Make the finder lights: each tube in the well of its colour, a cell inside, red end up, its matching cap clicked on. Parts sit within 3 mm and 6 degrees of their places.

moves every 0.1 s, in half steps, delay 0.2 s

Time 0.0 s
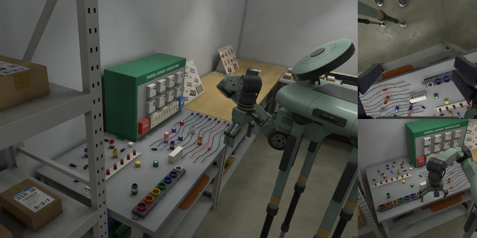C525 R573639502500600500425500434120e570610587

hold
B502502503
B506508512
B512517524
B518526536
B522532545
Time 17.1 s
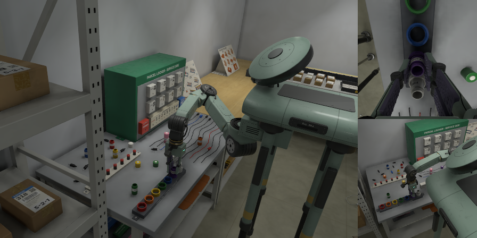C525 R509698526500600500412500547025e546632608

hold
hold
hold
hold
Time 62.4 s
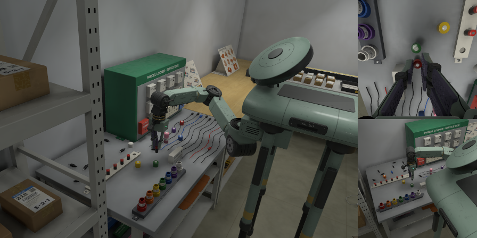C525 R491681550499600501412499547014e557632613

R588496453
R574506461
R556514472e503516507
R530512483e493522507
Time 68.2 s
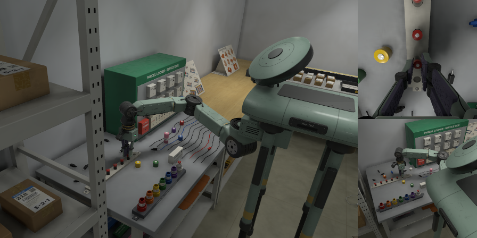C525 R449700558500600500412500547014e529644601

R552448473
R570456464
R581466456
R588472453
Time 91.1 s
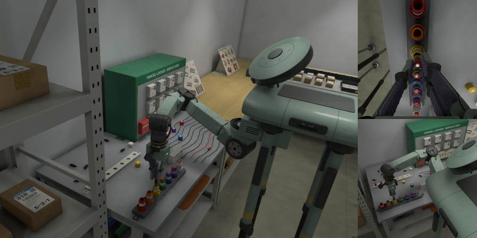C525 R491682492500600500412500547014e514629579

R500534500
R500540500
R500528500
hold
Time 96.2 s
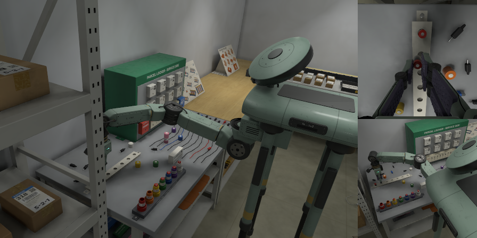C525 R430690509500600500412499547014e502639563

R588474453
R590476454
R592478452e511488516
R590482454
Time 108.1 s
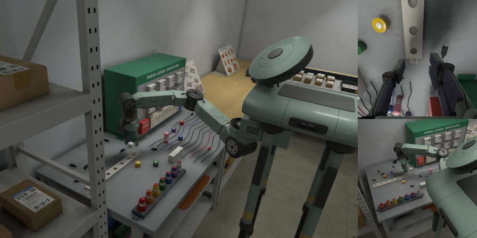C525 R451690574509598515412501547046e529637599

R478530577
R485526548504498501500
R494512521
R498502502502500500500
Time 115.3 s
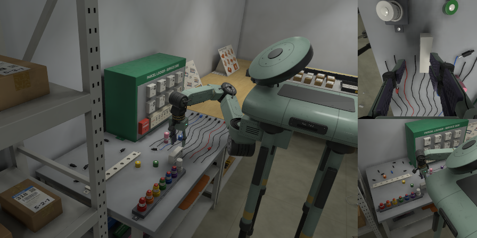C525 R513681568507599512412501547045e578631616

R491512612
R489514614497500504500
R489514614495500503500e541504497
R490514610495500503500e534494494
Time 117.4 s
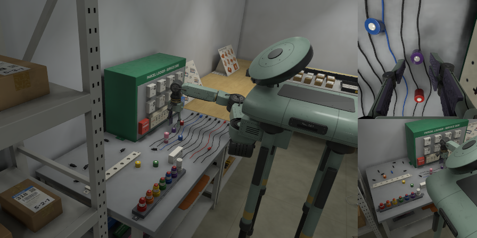C525 R506697647501600500412501547045e592647620

R500528500500500502474
R500516500
R500510500
hold
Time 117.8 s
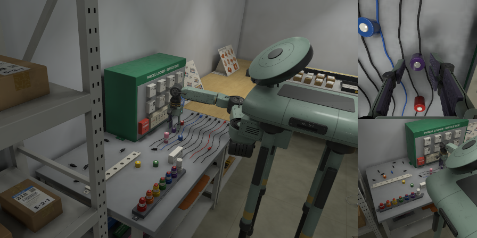C525 R507705647500600500412500547040e593650620

hold
hold
hold
hold
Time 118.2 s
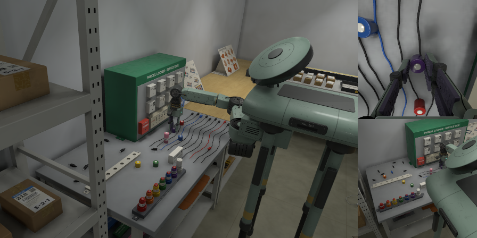C525 R506705647500600500412500547027e593650620

R500480500
R501460494
R500444469
R501440437
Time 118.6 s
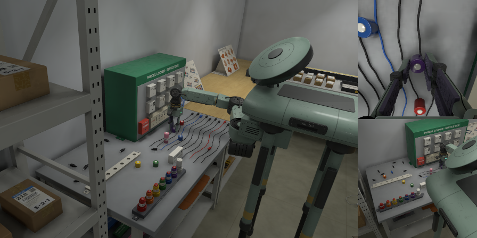C525 R507702646500600500412500547027e593648620

R502446413
R502458399
R504468393
R504472389
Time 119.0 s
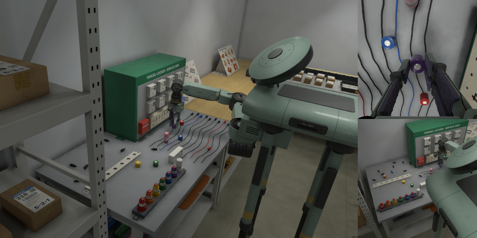C525 R507691632500600501412499547027e596641619

R504476391496500497500
R502478389
R502480389
R501482384
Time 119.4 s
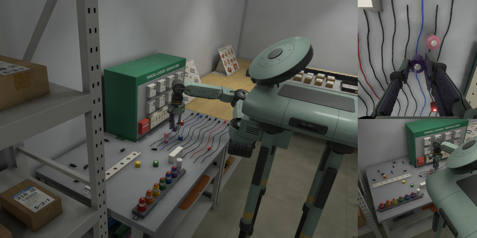C525 R508685609501600501412500547027e596636617

R502484389
R503486387
R502488389
R502490389
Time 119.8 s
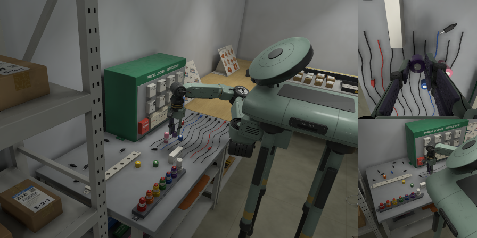C525 R508681585501600501412501547027e590631616

R503490387
R503492387e427498497
R503496387e418502495
R501500386e407500487
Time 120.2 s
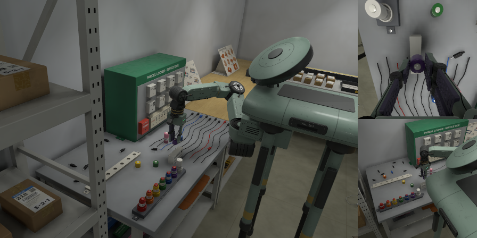C525 R509679561501600501412501547027e578626614

R503502387e402500480
R502508391498500502500e397510475
R501520409e405522476
R500528435e432516481
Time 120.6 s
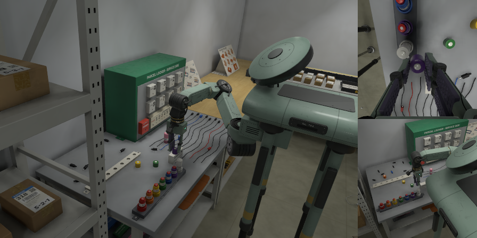C525 R509679535501600501412501547027e557626610

R500520467e467508490
R502508490
hold
R500500500
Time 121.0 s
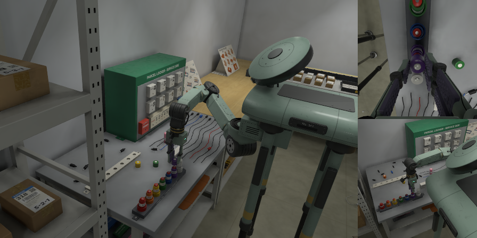C525 R509683526501600500412501547027e548628607

R498502500
R498510500
R500520502
R500528502
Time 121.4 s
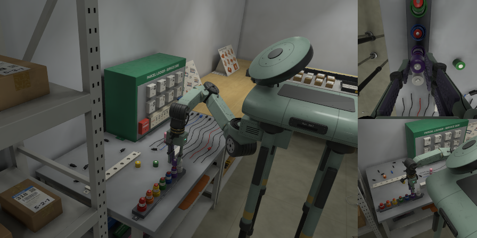C525 R509684526501600500412501547027e548628608

R500530500
R500532500
R500532500
R500524500
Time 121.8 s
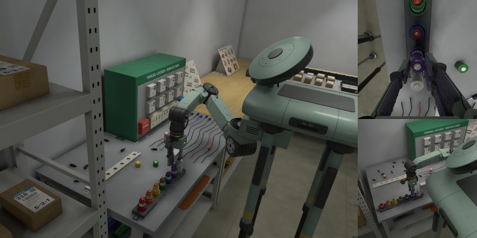C525 R509690526501600500412501547027e547630608

R500518500
R500502502
R500486502
R500484500
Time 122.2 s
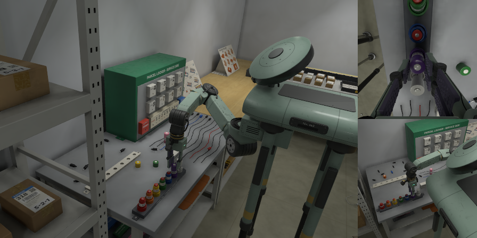C525 R509691526500600499412500547027e547631608

hold
hold
hold
R500508500
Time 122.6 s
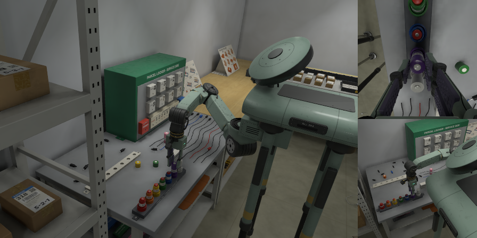C525 R509689526500600500412501547027e547630608

R500516500500500500512
hold
R502504500
hold
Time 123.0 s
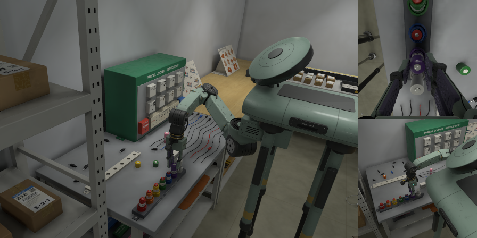C525 R509691526501600500412501547031e547630608

R500496500
R498476502
R499454506
R504454535
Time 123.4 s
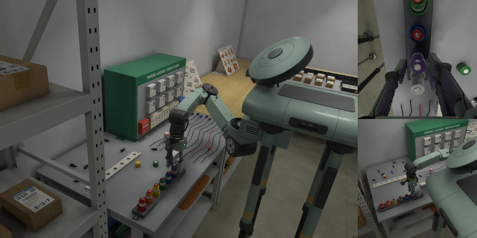C525 R509689526501600500412501547039e547630608

R507468571500500500506
R506486597
R509496607
R508504609
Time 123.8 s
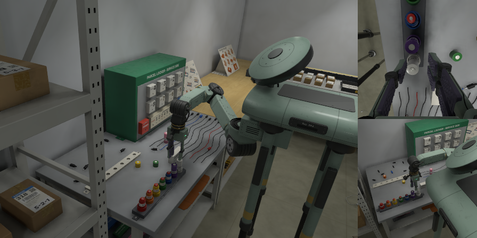C525 R510682539500600499412501547044e560632614

R509508614e604516519
R508510613e600506510
R509510614e595496501
R508514611e584498497
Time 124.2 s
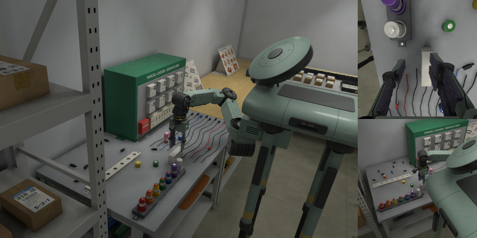C525 R512683563500600499412501547045e582638619

R508516611e570504495
R508518611e557522498
R509518607e548510495
R509520607e545492490
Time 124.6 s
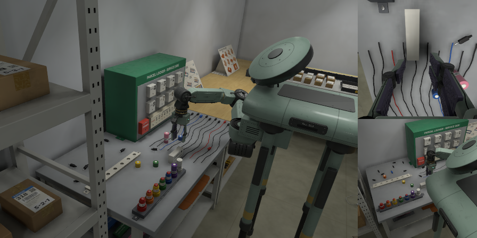C525 R514686589501600499412501547045e598640618

R508522609e534498492
R508526611
R507530603
R505534584
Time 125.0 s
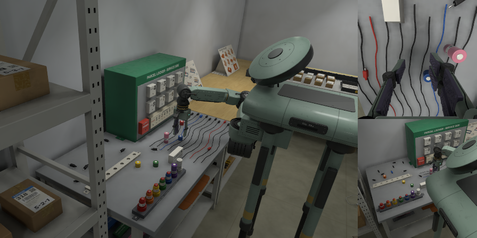C525 R516691609501600499412501547045e605641617

R503534560
R500522531
R500508510
hold
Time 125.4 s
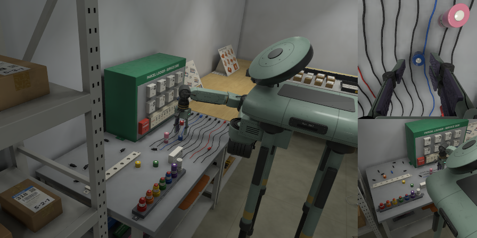C525 R517697623500600499412501547045e607646617

R498500500
R498504500
R498518498
R500534498
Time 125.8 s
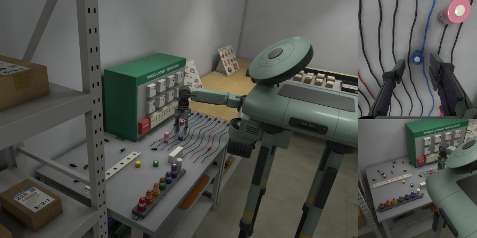C525 R517698623500600499412500547045e607646617

R500536498
R500528500502500500474
R500518500
hold
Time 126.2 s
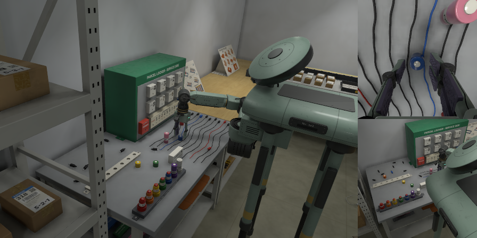C525 R517704623500600500412500547044e607649618

R500502500
hold
hold
R500480500
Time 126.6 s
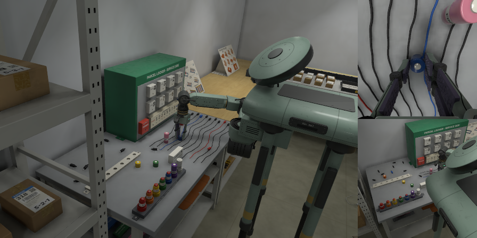C525 R517705623500600500412500547028e607649618

R499460494
R496444469
R491438439
R489446415
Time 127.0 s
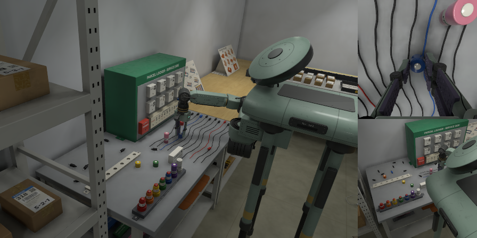C525 R517698620500600500412500547027e607645617

R488458400
R485464392
R486470390
R486476390
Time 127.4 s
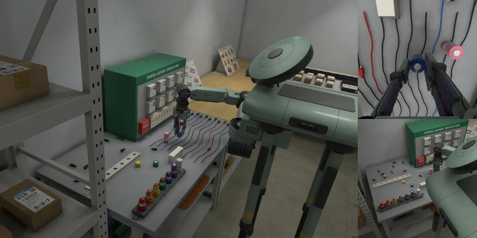C525 R514688600500600501412500547027e602638617

R486478388
R486480390
R486482388
R484484387
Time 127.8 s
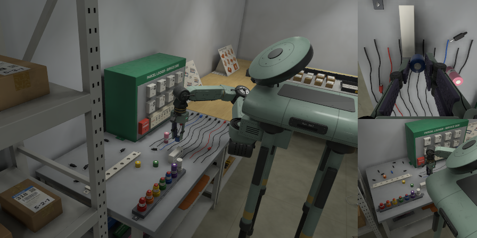C525 R511683577500600501412500547027e592631616

R484486387e416480491
R485488385e404496492
R486490390e394508489
R484492387e388502477
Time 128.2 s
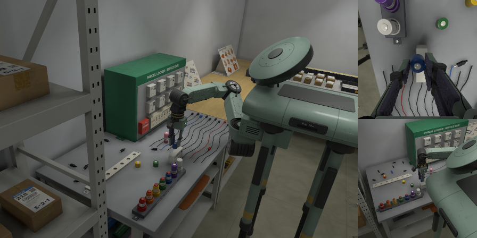C525 R508680553501600501412500547027e574625614

R485496385e382506468
R486502388e385506460
R485510392e393500450
R488522412498500502500e408518457
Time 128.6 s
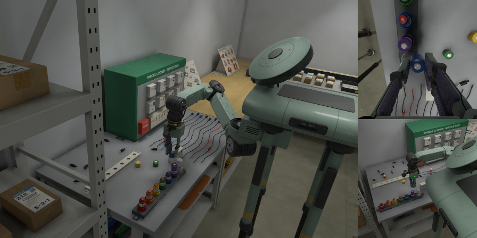C525 R505679529501600501412500547027e549626607

R491528437e432530471
R496520467
R498506489498500500500
R500500500
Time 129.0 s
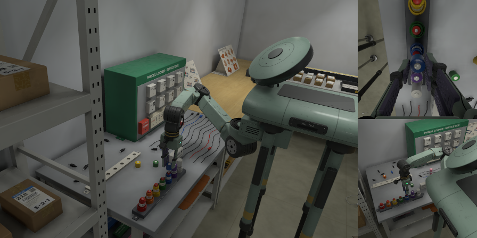C525 R503683515500600500412500547027e534629599

hold
hold
hold
R500510500
R500520500
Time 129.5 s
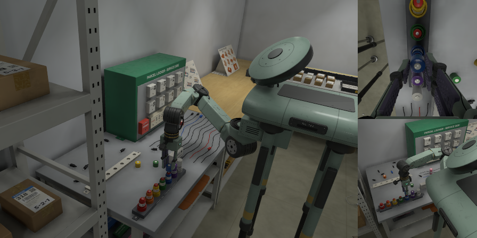C525 R503683515500600499412501547027e534629600

R500528500
R500530500
R500532500
R500530500
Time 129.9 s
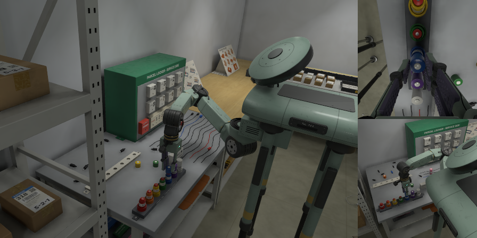C525 R503689515501600500412501547027e533631600

R500524502
R500520502
R500502502
R500486502
